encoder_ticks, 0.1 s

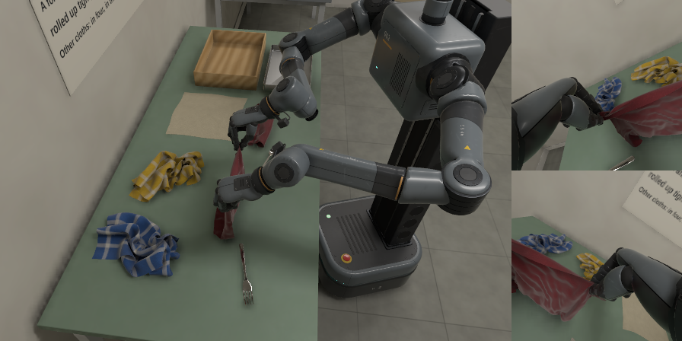R joints 63 20 -67 96 18 -96 100, 609 76 198, 22 7 -97, 92 -35 18, 0, tips 17 40 124, 24 51 125, 6 46 124, -14 43 56. L joints 43 75 -47 104 59 -42 41, 675 287 201, 16 -16 -97, -98 12 -18, 0, tips 14 -40 124, 24 -50 125, 6 -50 125, -14 -42 56. Torso joints 666. Base. Camera 738 879 963, -15 -66 -73, -98 21 1
2769,2275,1289,3135,2248,951,3187,0,17,40,124,24,51,125,6,46,124,-14,43,56,2532,2896,1518,3228,2715,1568,2519,0,14,-40,124,24,-50,125,6,-50,125,-14,-42,56,666,0,0,2048

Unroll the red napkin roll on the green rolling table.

2750,2265,1265,3152,2226,936,3202,0,21,69,111,23,35,118,6,36,118,-13,43,56,2481,2919,1523,3270,2651,1578,2577,0,20,-68,112,23,-34,118,6,-37,118,-13,-42,57,666,0,0,2048
